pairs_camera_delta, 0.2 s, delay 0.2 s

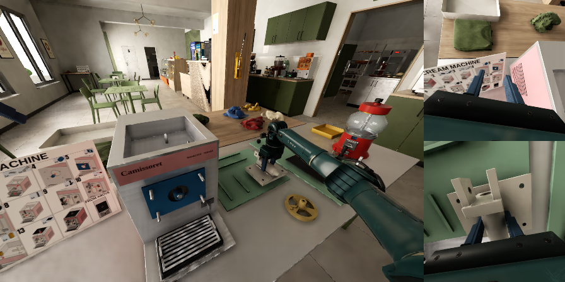R 275 128 699, 0 87 50, 89 -23 40, 44. L -471 -51 321, -13 35 93, 98 -10 18, 43. Base. Camera 529, 0 -86 -50

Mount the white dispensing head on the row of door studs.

R: position x=-2 y=-51 z=-32 rotation rx=+7.0 ry=-3.1 rz=+3.5 grip=-10 | L: position x=+0 y=+0 z=-1 | base forward=+0 left=+0 turn_left=+0.0
